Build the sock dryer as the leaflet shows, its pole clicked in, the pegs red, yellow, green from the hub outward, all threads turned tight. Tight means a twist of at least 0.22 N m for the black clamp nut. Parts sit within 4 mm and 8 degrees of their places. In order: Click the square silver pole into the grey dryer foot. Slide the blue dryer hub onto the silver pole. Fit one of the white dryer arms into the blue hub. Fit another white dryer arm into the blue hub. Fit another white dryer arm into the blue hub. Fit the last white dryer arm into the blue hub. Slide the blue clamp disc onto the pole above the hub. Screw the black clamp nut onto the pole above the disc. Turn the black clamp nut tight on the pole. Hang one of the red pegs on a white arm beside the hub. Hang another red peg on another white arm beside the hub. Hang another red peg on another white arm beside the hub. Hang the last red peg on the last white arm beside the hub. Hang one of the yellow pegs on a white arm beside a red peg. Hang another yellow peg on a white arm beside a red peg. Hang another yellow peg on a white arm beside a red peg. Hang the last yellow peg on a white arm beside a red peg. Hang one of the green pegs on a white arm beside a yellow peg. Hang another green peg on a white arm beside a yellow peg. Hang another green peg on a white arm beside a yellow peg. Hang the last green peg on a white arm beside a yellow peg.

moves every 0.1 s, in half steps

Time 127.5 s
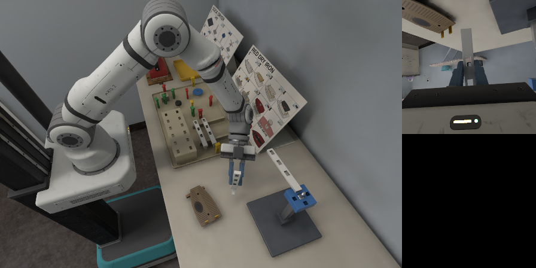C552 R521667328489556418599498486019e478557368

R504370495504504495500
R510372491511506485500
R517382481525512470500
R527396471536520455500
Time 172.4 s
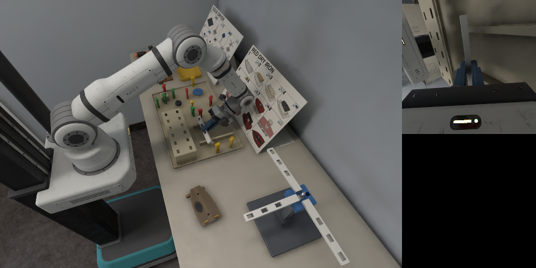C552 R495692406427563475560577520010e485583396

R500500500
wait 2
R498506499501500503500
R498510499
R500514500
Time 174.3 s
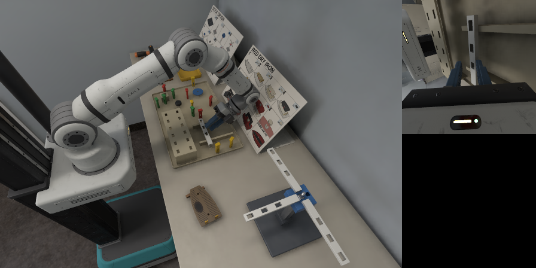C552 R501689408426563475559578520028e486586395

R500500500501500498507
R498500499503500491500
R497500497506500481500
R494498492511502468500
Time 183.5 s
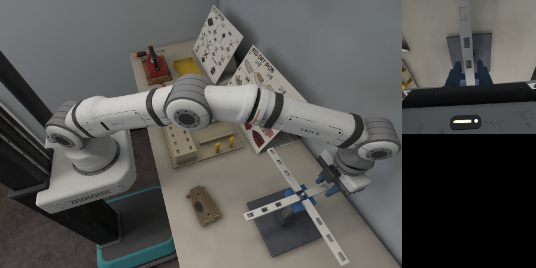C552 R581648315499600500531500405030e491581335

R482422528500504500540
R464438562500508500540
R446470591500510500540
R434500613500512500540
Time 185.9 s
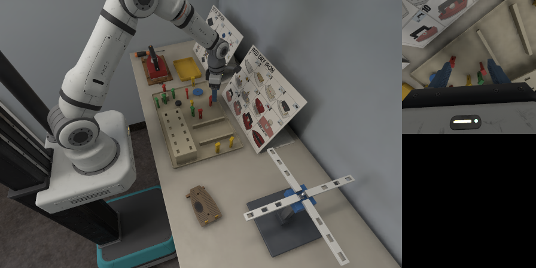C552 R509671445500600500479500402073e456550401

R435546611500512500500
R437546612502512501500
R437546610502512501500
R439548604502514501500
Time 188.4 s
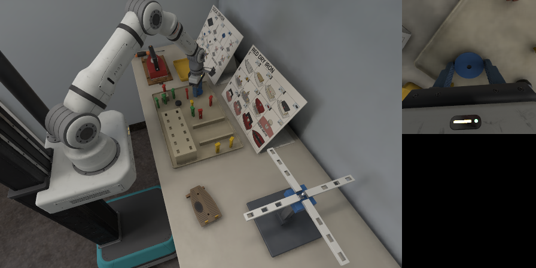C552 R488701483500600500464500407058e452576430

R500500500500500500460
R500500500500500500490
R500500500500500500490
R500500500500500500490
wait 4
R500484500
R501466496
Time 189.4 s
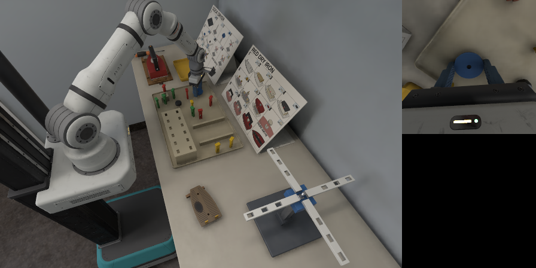C552 R488700483500600500464500407057e451575430

R508454482
R519452458
R535448429
R547442404500502500500
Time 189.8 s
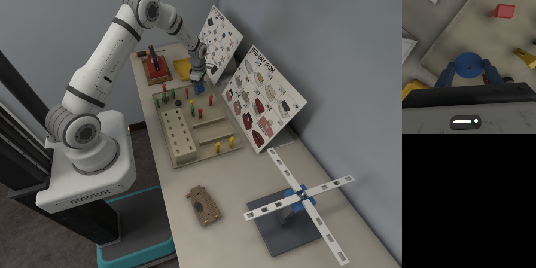C552 R492690476500600500464500407057e452566423

R554440392
R555440388
R555442388498502499500
R555442388
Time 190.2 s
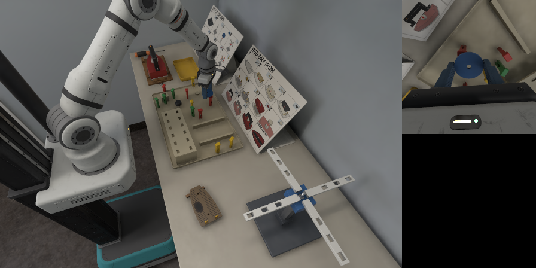C552 R501680456500600501463501407057e455553408

R555440388499502502500
R555440388499502502500
R555442388
R555444388498502499500
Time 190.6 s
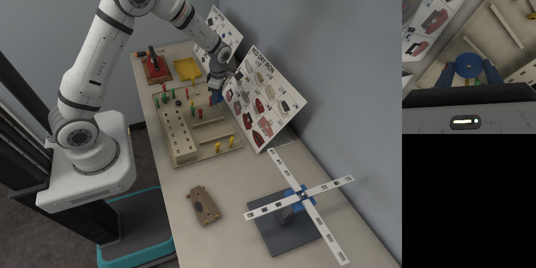C552 R513666429500600501461501408057e457545392

R556446386
R556448386498502499500
R556452384
R559458383500502500500
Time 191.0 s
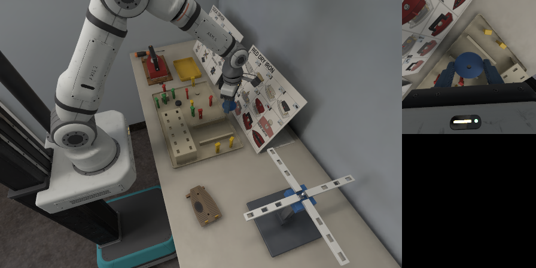C552 R523657409500600500460500408057e457540378

R560464381500502500500
R560470381
R560474381498502499500
R560476379
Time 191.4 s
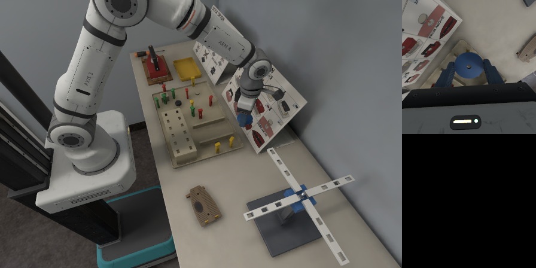C552 R536649381500600501459500409057e460539366

R560478379498502499500
R560478379500502500500
R560478379
R560478379498502499500
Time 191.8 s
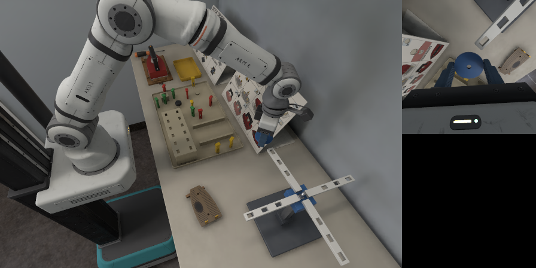C552 R548644356499600501458500409057e466543355

R560478379498502499500
R560478379
R560480379501502498500
R560480379
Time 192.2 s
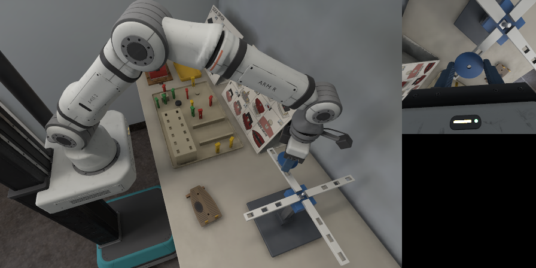C552 R558640333499600500457500410057e473551344

R559484383498502499500
R554494390498502499500
R540510421
R522520455
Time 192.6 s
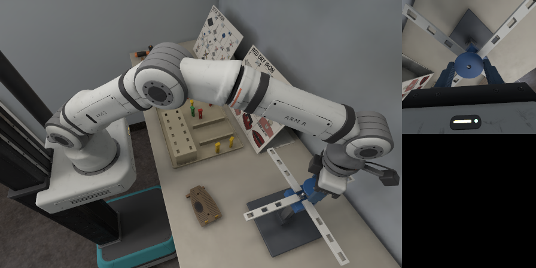C552 R569639308500600500455500410057e481564333

R508514484
hold
R500500500
hold
hold
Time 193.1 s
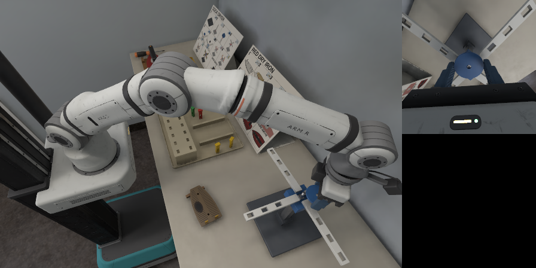C552 R570641306500600500456500410057e482566332

R500500500
R490500503
R477500511
R469504517
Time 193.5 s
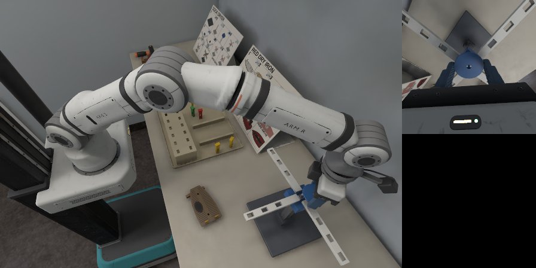C552 R568641308500600500456500410057e481564332

R469510517499500502500
R480518510
R490520505
R497516501
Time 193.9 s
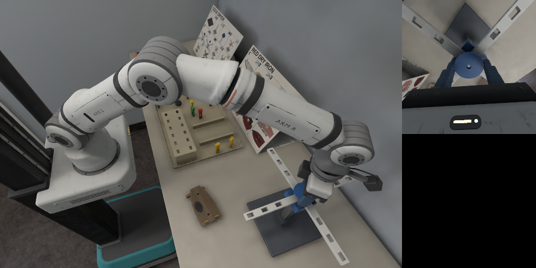C552 R564644310499600500456499410057e479560334

hold
hold
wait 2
R498504499
R498510499
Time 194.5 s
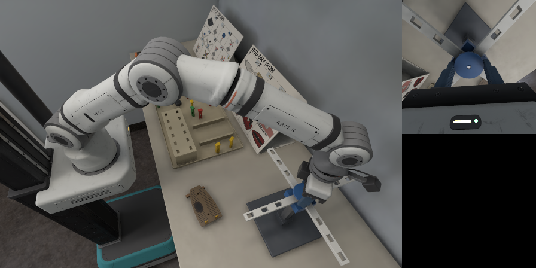C552 R564645310499600500456499410057e479561334

R500514500
R500512500
R500508500
hold
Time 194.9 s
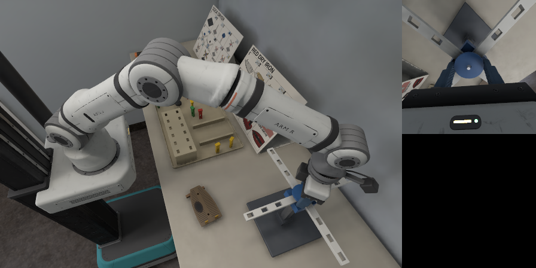C552 R564647310500600500456499410057e479561333

hold
R502506501
R502504501
hold
R501502503
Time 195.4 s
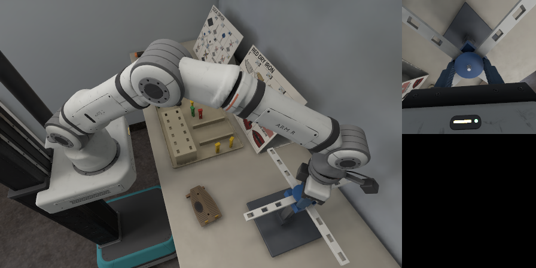C552 R564647310499600500456499410057e479561334

R497498501
hold
R496500499
hold
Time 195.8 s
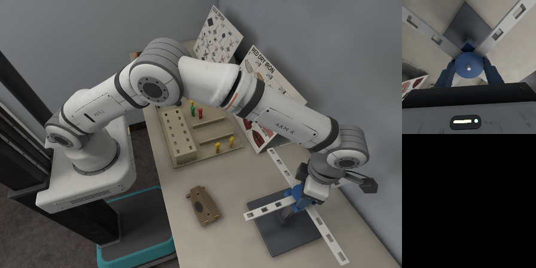C552 R564647310499600500456499410057e479561334

R499498497
R499498496
R501498496
hold
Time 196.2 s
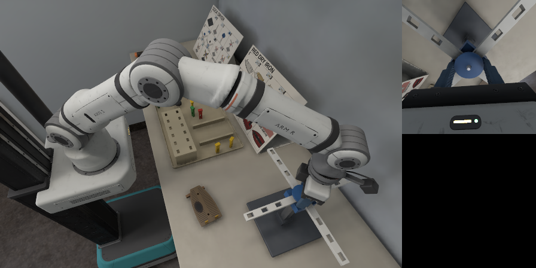C552 R564647309499600500456499410057e479561333

R503500499
hold
R501500498
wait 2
R501502498
R500504500
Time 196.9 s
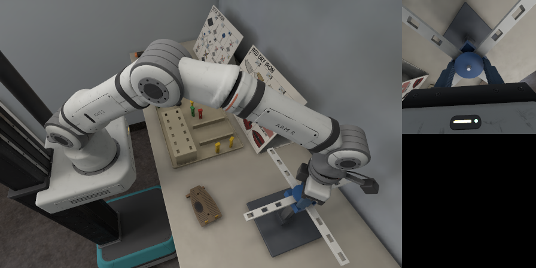C552 R564647309499600500456499410057e479561333

hold
hold
hold
R500500500500500500511
hold
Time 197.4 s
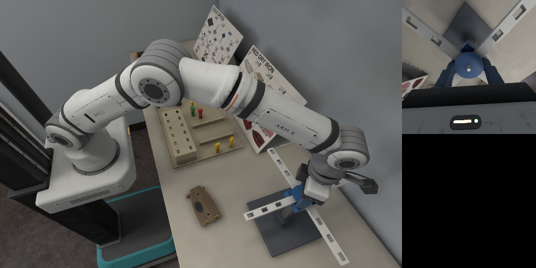C552 R564648309499600500456499410057e480561333

hold
hold
hold
hold
R498480499
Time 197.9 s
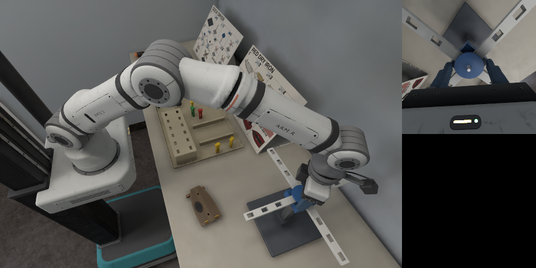C552 R564648309499600500456499410068e480561333

R497462503
R485450520500494500500
R467454546500486500480
R446478577500478500500
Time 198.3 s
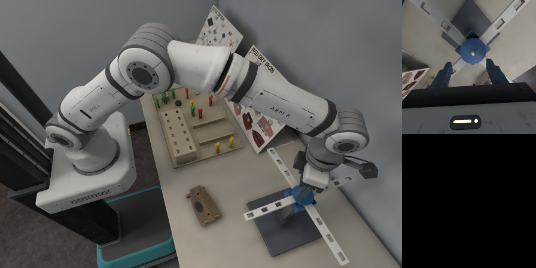C552 R560639316499600499461499408068e475555336

R430506599500470500500
R422524611502466501500
R420530612502466501500
R420532610502466501500
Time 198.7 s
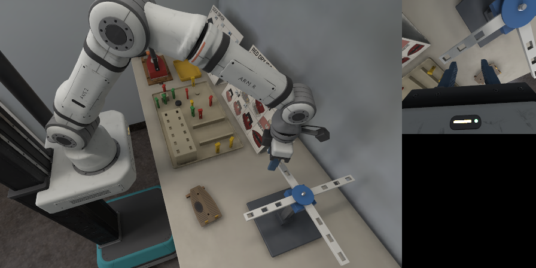C552 R545644338500600500484500401048e465543347

R420532610500466500500
R422530611500466500500
R423530613502466501500
R429532615502466501500
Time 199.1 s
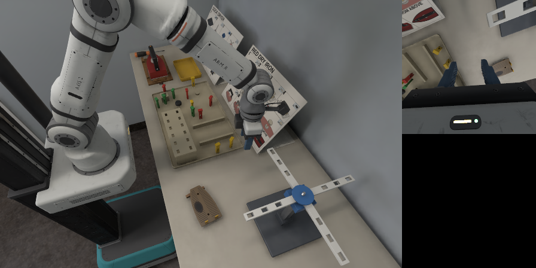C552 R532650359500600500505500400048e457536357

R435534617502466501500
R442532622500466500500
R445532623500466500500
R449532626501466503500
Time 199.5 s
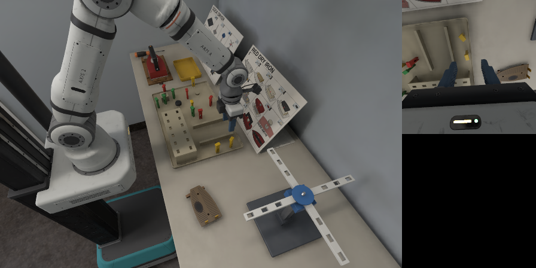C552 R520657384500600499529499404048e453535368

R450532627501466503500
R447532624502464501500
R442532622503464499500
R433530617502466501500
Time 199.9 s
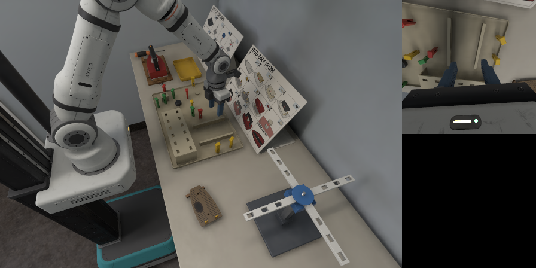C552 R508664413500600500555500416048e452537381

R429530615502466501500
R424530611502466501500
R417530607502466501500
R410532602500466500500
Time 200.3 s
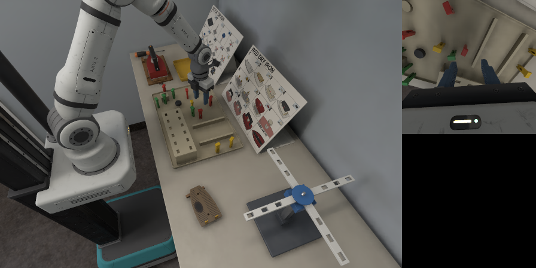C552 R492670435500600500573500432048e448540395

R405532599500466500500
R399534590502466501500
R400538584502466501500
R405552573502470501500
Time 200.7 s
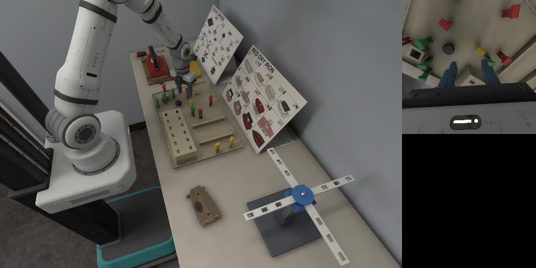C552 R472678454500600499588499452048e440544408

R419564563502474501500
R448562541501484503500
R476548519502492501500
R494528506
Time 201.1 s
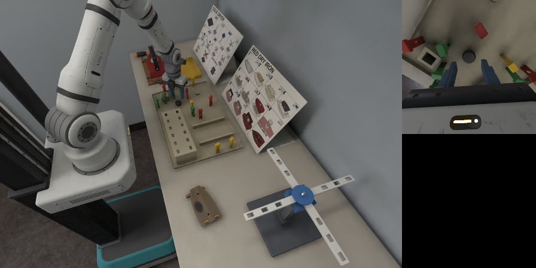C552 R463689462500600500592500461048e438551419

R500510500500500500500
hold
hold
hold
hold
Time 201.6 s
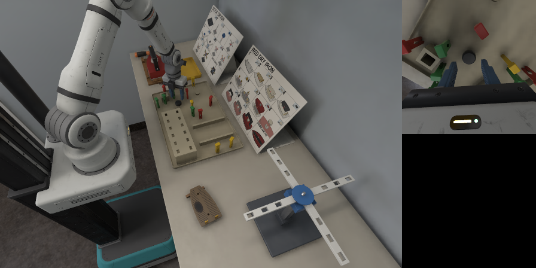C552 R463690462500600500592500461048e438552420

R500504500500488500500
R498508499500476500500
R498518499500460500500
R499526497500450500500
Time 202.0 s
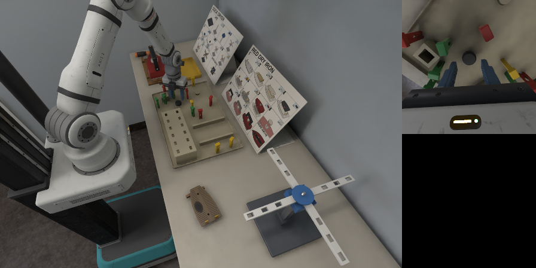C552 R462691462500600500596500471048e438553421

R501534498500460500500
R501540498500480500500
R500536500500494500500
R498530499500498500460
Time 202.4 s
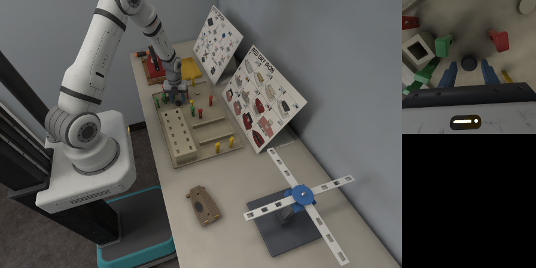C552 R462699461500600500600500494048e440558424

R500516500502500501460
R500506500500500500460
R500498500500500500500
R500498500500500500461
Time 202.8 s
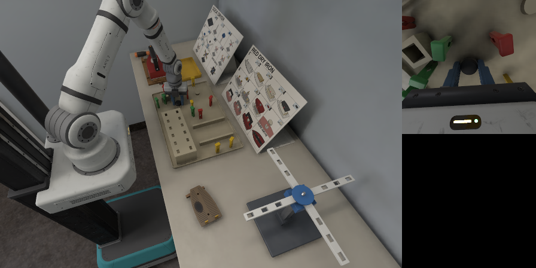C552 R462701462500600500600500495035e441560425

hold
R500500500
hold
hold
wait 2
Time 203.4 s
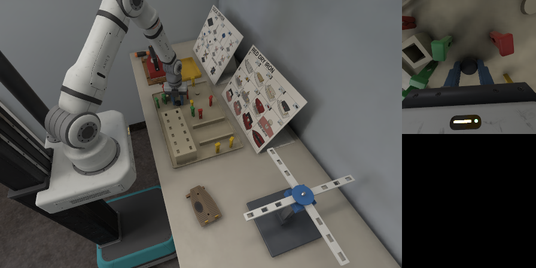C552 R462701462500600500600500495033e441560425

R500480500
R503458499
R512424489500498500500
R529404478500494500500
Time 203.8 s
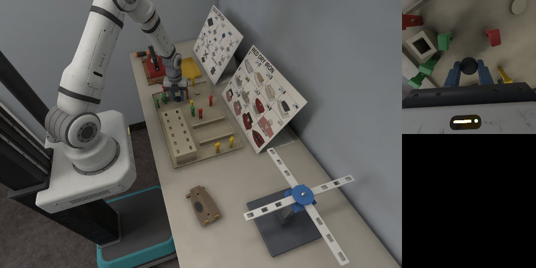C552 R464691460500600500600500496033e439554421

R557406458500488500500
R580426439500482500500
R595446425499480502500
R600458416500478500500
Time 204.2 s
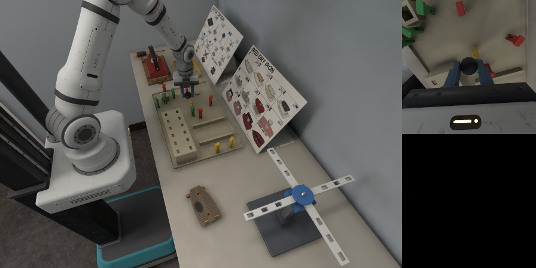C552 R480676447499600501600501508033e443544406

R596464410498478499500
R592466404498476499500
R587466401498476499500
R582466395500478500500
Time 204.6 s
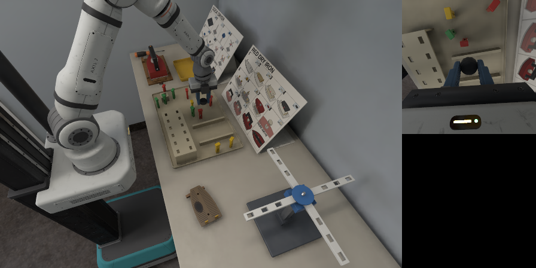C552 R498669427499600500597501524033e449540393

R577466391501478498500
R572466387501478498500
R565466383498478499500
R560466381498478499500
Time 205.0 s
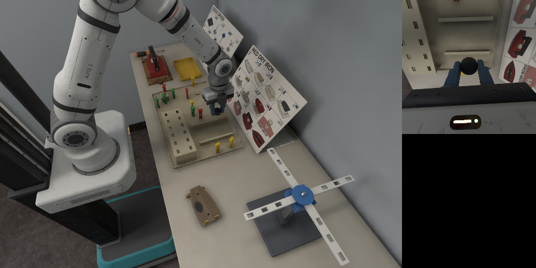C552 R512662403500600501592500539033e453537379

R550466378498476499500
R546464376500476500500
R546462376500478500500
R552464378498478499500
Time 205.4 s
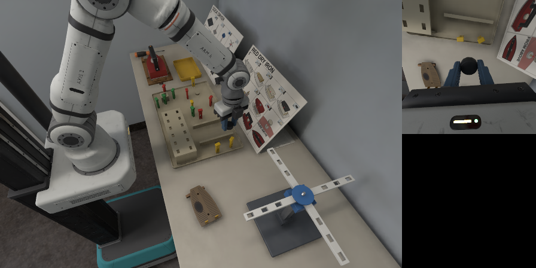C552 R521654377500600501585500553033e453534366

R558464380498478499500
R563464384498476499500
R568464386500478500500
R572464389500478500500
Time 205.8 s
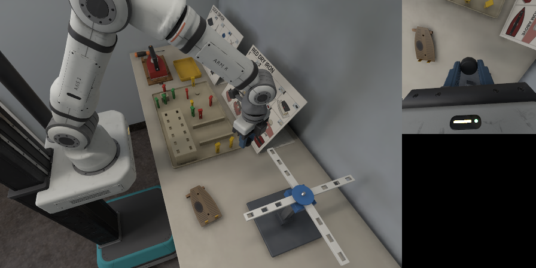C552 R534647353499600501575500566033e456536356

R575464390501478498500
R575464390499478497500
R575464390498478499500
R575466390498478499500
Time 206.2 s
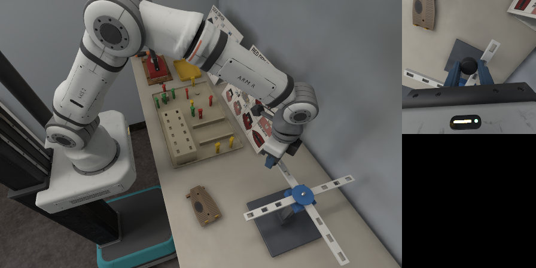C552 R548639330499600500563500577033e464542346

R574472394500478500500
R567482402501480498500
R549500430501486498500
R529514459498492499500
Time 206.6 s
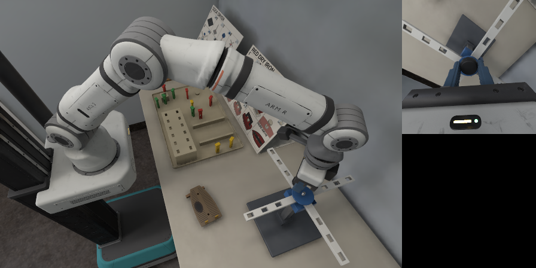C552 R560637313500600501553500584033e473553336

R512514483498496499500
hold
hold
hold
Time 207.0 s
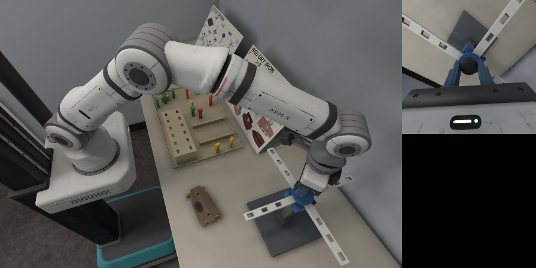C552 R561638311500600500552500585033e475555335

hold
hold
R511502493
R521504488
R520514490
